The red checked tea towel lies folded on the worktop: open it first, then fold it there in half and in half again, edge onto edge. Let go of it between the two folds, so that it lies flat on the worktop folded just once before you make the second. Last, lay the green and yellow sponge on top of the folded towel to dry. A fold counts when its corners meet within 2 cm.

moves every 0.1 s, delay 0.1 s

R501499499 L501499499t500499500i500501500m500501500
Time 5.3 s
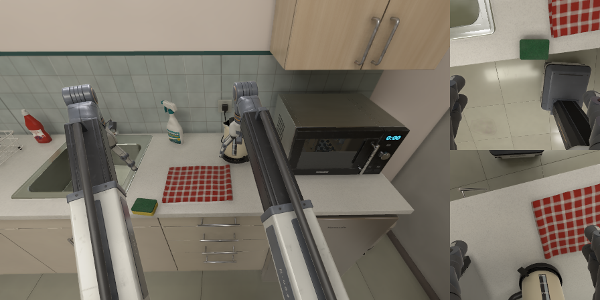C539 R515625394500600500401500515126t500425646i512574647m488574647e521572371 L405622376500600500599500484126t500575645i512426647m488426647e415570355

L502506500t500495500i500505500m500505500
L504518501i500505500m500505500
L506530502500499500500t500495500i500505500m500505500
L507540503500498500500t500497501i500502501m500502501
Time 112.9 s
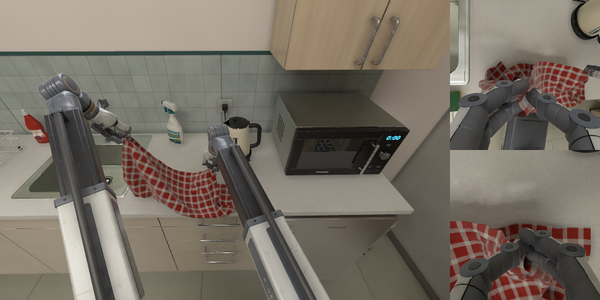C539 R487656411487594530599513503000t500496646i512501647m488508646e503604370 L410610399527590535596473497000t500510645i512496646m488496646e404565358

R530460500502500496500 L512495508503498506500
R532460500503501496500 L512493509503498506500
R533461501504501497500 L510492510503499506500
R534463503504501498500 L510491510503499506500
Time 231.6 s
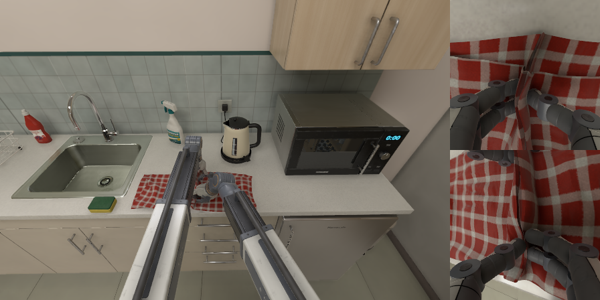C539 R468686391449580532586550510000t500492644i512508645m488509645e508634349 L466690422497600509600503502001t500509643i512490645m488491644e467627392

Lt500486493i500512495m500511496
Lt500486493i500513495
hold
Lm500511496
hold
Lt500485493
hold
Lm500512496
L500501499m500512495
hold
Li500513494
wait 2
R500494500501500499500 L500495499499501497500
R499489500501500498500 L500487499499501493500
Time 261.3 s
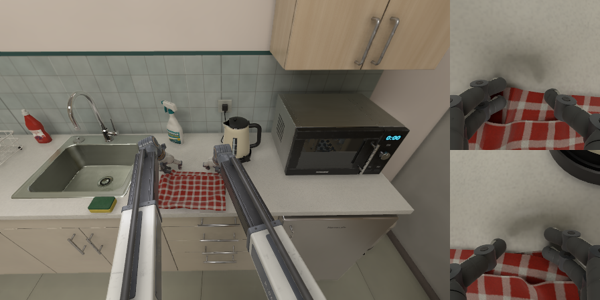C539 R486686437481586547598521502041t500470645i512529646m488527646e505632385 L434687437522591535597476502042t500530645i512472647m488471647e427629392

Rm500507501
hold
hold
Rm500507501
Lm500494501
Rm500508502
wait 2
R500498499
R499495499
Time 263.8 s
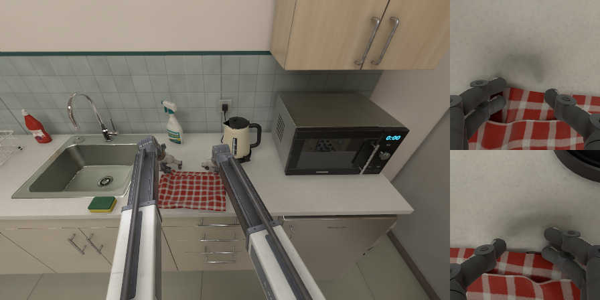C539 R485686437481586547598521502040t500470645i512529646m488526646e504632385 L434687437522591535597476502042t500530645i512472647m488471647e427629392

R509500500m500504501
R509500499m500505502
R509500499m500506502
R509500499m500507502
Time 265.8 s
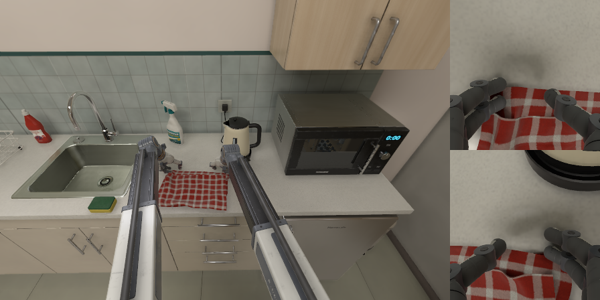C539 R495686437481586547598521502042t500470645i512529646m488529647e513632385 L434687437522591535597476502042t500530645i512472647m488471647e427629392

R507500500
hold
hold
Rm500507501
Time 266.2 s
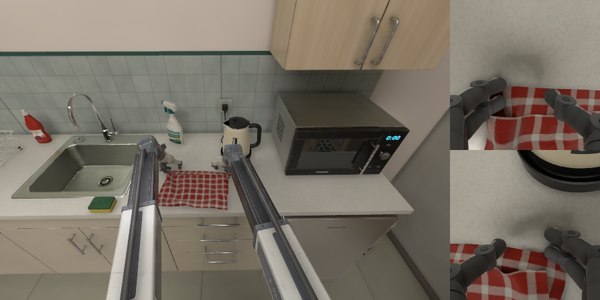C539 R497686437481586547598521502042t500470645i512529646m488530647e515632385 L434687437522591535597476502042t500530645i512472647m488471647e427629392

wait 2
R502492499
R503485497
R510482490499500500500m500500499 Lm500494501
R517486482497500500500m500495499
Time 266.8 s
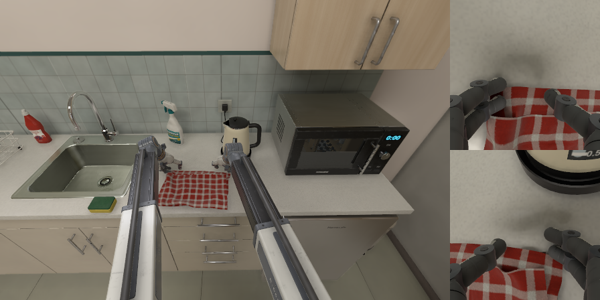C539 R497683437481586547598521502045t500470645i512529646m488535648e515629384 L434687437522591535597476502042t500530645i512472647m488471647e427629392

R521490477497500500500m500494499
R521494476497500500500
R520497478497500500500
R517498482497499500500
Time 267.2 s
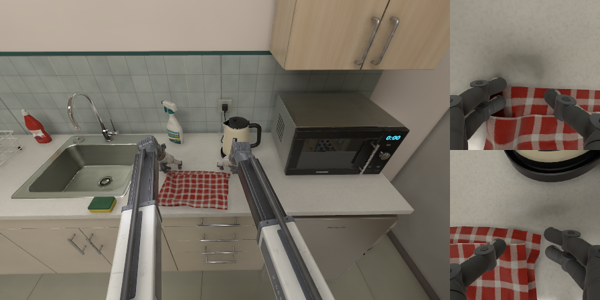C539 R505679429481588544598521501042t500470645i512529646m488530647e522625378 L434687437522591535597476502042t500530645i512472647m488471647e427629392

R512498486
R509498490499500500500
R505498494
R502499498
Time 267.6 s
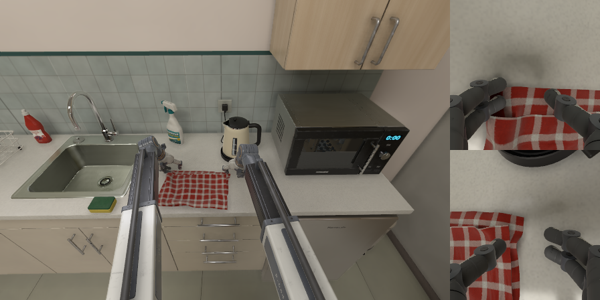C539 R511679423480589541598521501042t500470645i512529646m488530647e527624373 L434687437522591535597476502042t500530645i512472647m488471646e427629392

hold
hold
R494499505500500502500
R487499512500500504500
R480500519500500506500
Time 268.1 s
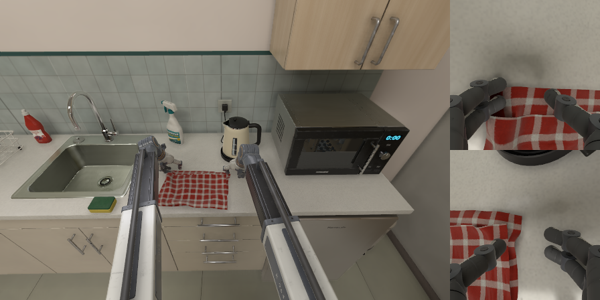C539 R510679423480589541598522501042t500470645i512529646m488530647e527624374 L434687437522591535597476502042t500530645i512472647m488471646e427629392

R477502522501500508500
R480506520501500507500
R486509514501500505500
R493511507501500503500
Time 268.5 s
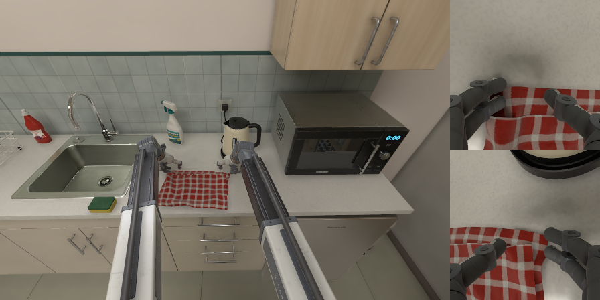C539 R501680432471587541595531501042t500470645i512529646m488529647e524627382 L434687437522591535597476502042t500530645i512472647m488471646e427629392

R498510502
R500506499
hold
R500499499
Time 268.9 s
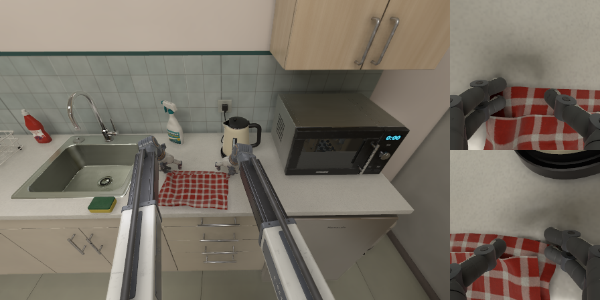C539 R499685434469585542594534501042t500470645i512529646m488529647e523631384 L434687437522591535597476502042t500530645i512472647m488471646e427629392

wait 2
R501500499
hold
R500500499
R500500499
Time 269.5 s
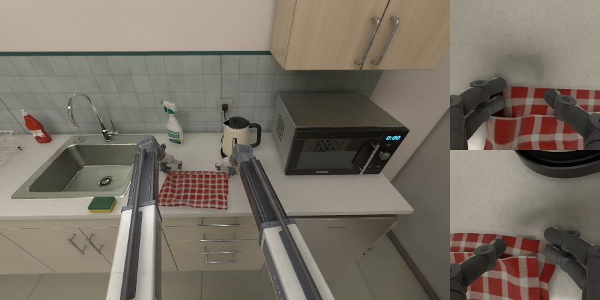C539 R500685434469585542594534501042t500470645i512529646m488529646e523631384 L434687437522591535597476502042t500530645i512472647m488471646e427629392

Lm500495502
R500500499
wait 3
R500500498m500502501
R499500494
R499499491 Lm500494501
R499500491m500503501
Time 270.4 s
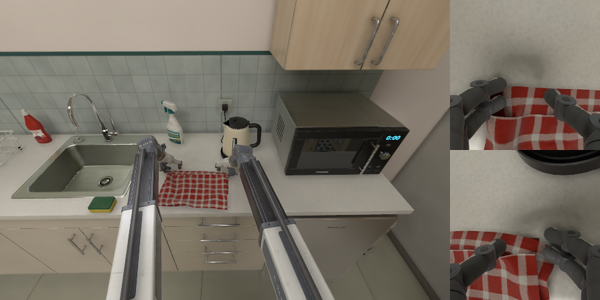C539 R499686432469585542594534501041t500470645i512529646m488528646e523632383 L434687437522591535597476502042t500530645i512472647m488471647e427629392

R499500491
R499500490m500503501
R499500490
R499500491m500504501
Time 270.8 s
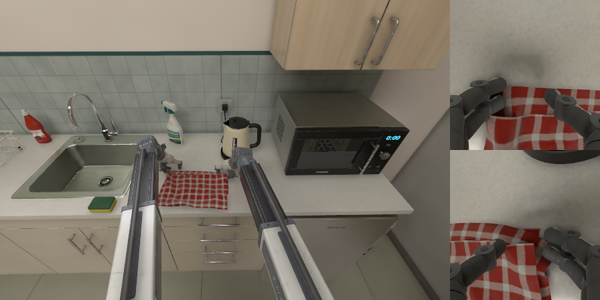C539 R499685429469585542594534501041t500470645i512529646m488528646e523631379 L434687437522591535597476502042t500530645i512472647m488471647e427629392

R499500491
R499500490 Lm500494500
R499500490m500504501
R499500490m500505501
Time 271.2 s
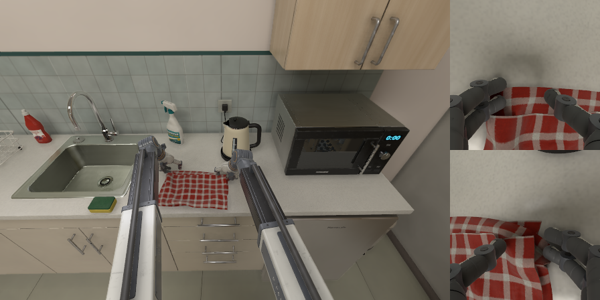C539 R499685425469585542594534501041t500470645i512529646m488528647e523631376 L434687437522591535597476502042t500530645i512472647m488471646e427629392

R499500491
R499500491
R499500492
Lm500495502
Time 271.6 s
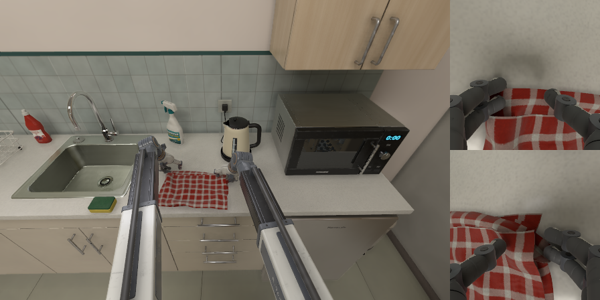C539 R498685422469585542594534501042t500470645i512529646m488529647e523631372 L434687437522591535597476502042t500530645i512472647m488471646e427629392

hold
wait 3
R500500500
R500500503
R500500506
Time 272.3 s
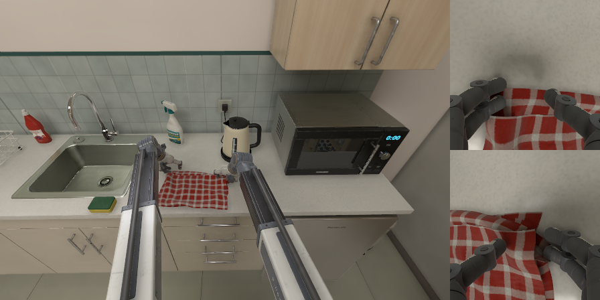C539 R498685421469585542594533501042t500470645i512529646m488529647e523631371 L434687437522591535597476502042t500530645i512472647m488471647e427629392

R500500507 Lm500495501
R499500507
R499499507
R499500506
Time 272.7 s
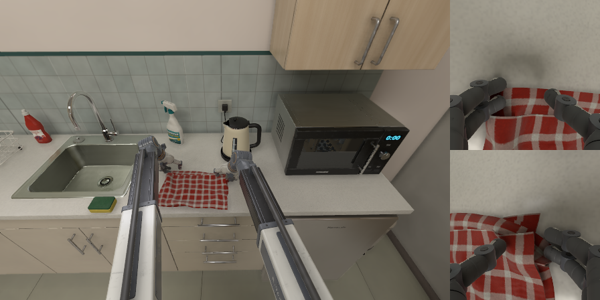C539 R498685424469586542594533501042t500470645i512529646m488529647e522631374 L434687437522591535597476502042t500530645i512472647m488471647e427629392

R500500503
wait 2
R500499500
Lm500496501
hold
Rm500503500
hold
R501500499500499501500m500502500
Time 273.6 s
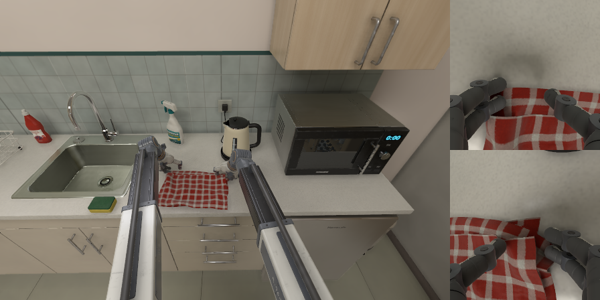C539 R498685426469586542594534501042t500470645i512529646m488530647e522631376 L434687437522591535597476502042t500530645i512472647m488471647e427629392

R501499497500497502500
R502499494500496503500
R502499492501495504500
R502500491501495505500m500501501
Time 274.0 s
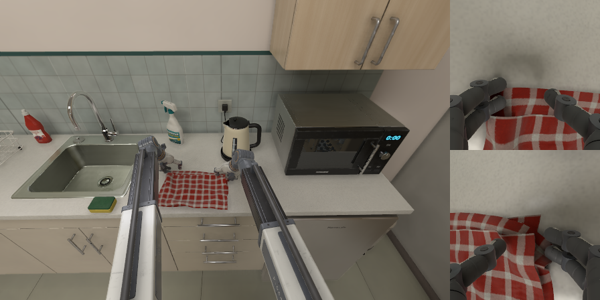C539 R498685424465585540593536505042t500470645i512529646m488530646e524631375 L434687437522591535597476502042t500530645i512472647m488471647e427629392

R502500491500494505500
R502500491500494505500
R502499491501494504500
R502500491501495504500 Lm500495502
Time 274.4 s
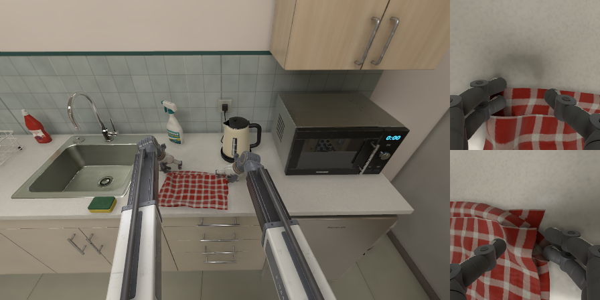C539 R499685421456581538590542513041t500470645i512529646m488528647e529633373 L434687437522591535597476502042t500530645i512472647m488471647e427629392

R501500492500495504500
R501500494500496503500
R501500496500497502500 Lm500495501
R501500497500498502500
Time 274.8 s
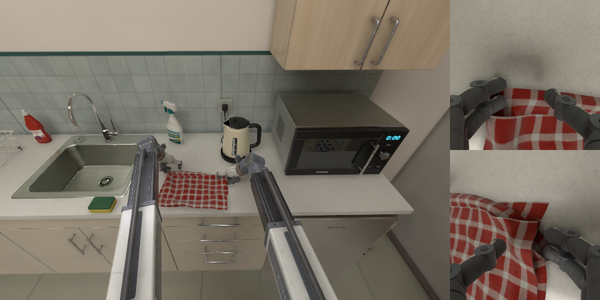C539 R499685418450579536587546519041t500470645i512529646m488528647e533634372 L434687437522591535597476502042t500530645i512472647m488471647e427629392

R500500498m500504500
hold
hold
Rm500505501
L500494500t500495500i500505500m500504500
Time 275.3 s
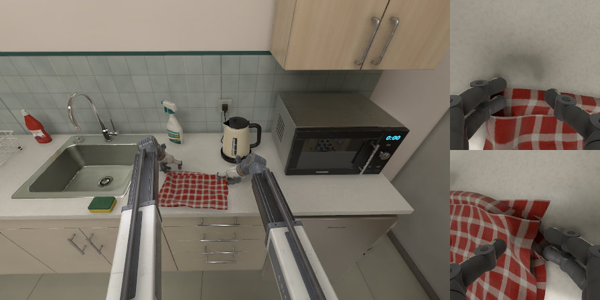C539 R499685418449578535586547520041t500470645i512529646m488528646e534634372 L434687437522591535597476502042t500530645i512472647m488471647e427629392

L500483499m500505500
L509475499500500498500t500495500i500505500m500506499
L526476498499500497500t500495500i500505500m500506499
L540484499499501495500t500496500i500505500m500506500
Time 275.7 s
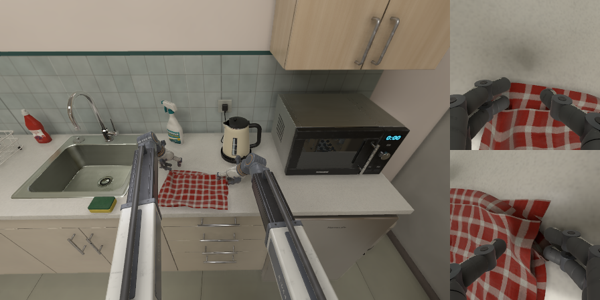C539 R499685417449578535586547520041t500470645i512529646m488528646e534634371 L436681437523591535597475502032t500525645i512476647m488476647e428624391

Rm500505501 L547491499499501494500t500496500i500505500
L549496498499501494500t500496500i500505500m500505500
Rm500506502 L550498498498501494500t500496500i500505500m500505500
L549499498498501493500t500496500i500505500m500505500
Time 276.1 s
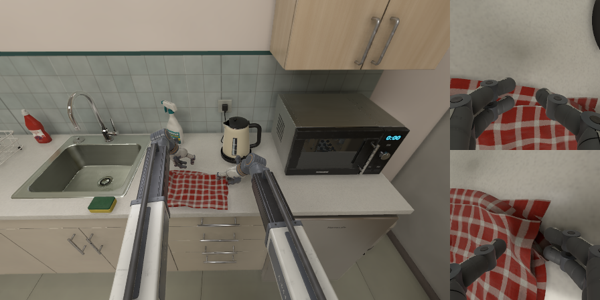C539 R499685418449578535586547520041t500470645i512529646m488528646e534634372 L456678437531589533594467501021t500520645i512482647m488482647e440622392

L549499498498501493500t500496500i500505500m500505500
L549499498499501494500t500496500i500505500m500505500
L549499499499501494500t500496500i500505500m500505500
L545501499499500494500t500496500i500505500m500505500
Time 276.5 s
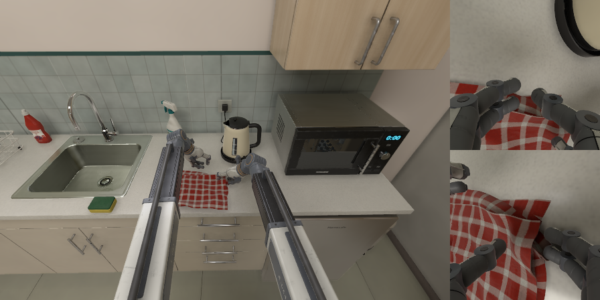C539 R499685418449578535586547520041t500470645i512529646m488528647e534634372 L477678437539587530591459501010t500515645i512488647m488487647e453623393

L539503498499500494500t500496500i500505500m500505500
Rm500507501 L527507498499501496500t500496500i500505500m500506500
L513512499t500496500i500505500m500505500
L503511499t500496500i500503500
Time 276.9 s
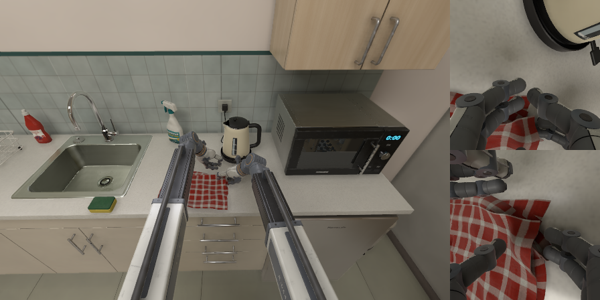C539 R499685418449578535586547520041t500470645i512529646m488528647e534634372 L491680436545585528588453501000t500510645i512494647m488493647e463626394

L500505499t500496500
Lt500498499i500503499m500503499
Lt500492496i500508497m500508497
Lt500485492i500513494m500513494
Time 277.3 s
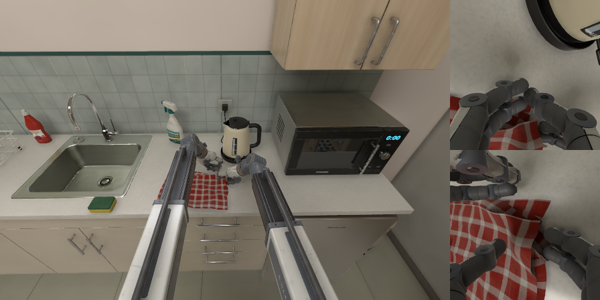C539 R499685418449578535586547520041t500470645i512529646m488528647e534634372 L491683436545585528588453501000t500507645i512496647m488496647e464628394

Lt500484491i500513493m500513493
Rm500508501 Lt500491496i500507496m500507496
L499499499t500498499i500501499m500501499
Lt500501501i500499500m500499500
L499499499t500501500
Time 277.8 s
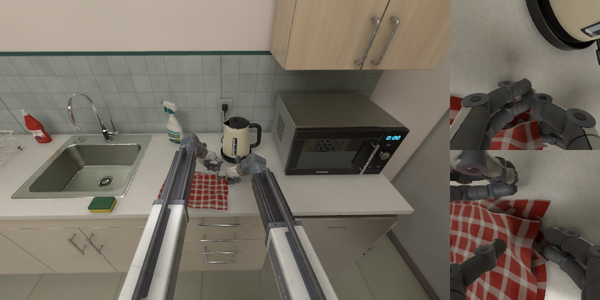C539 R499685418449578535586547520042t500470645i512529646m488529647e534634372 L491683436545585528588453501000t500505644i512498646m488498646e464628394

hold
hold
L504500498499503500500t500499500
L508502497498506500500
L511504495497510500500
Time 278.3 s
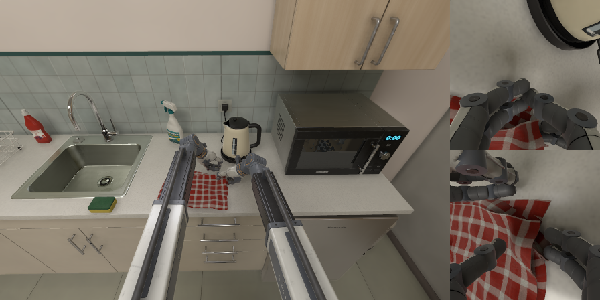C539 R499685418449578535586547520042t500470645i512529646m488529647e534634372 L491683436545585527588453500000t500506644i512497646m488497646e464629394

L513505494497511500500
L513505491497510500500
Rm500508501 L510504489497508501500
L506503488498505501500
